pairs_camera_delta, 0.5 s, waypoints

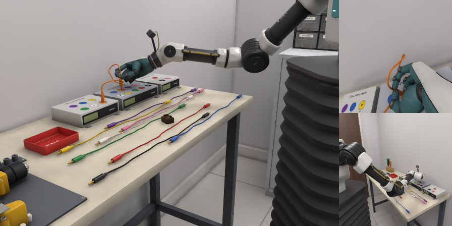R -191 -127 1272, -61 66 -45, -67 -11 74, 0, tips 17 37 106, 23 52 108, 7 45 63, -10 43 56, -22 42 51. Base. Camera 390, -1 -94 -33

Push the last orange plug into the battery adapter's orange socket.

position x=-1 y=+1 z=+7 rotation rx=+0.0 ry=+0.1 rz=-0.3 grip=+1 thumb thumb_x=+2 thumb_y=+8 thumb_z=-4 index index_x=-2 index_y=-7 index_z=-5 middle middle_x=+0 middle_y=+0 middle_z=+0 ring ring_x=+0 ring_y=+0 ring_z=+0 little little_x=+0 little_y=+0 little_z=+0 | base forward=+0 left=+0 turn_left=+0.0
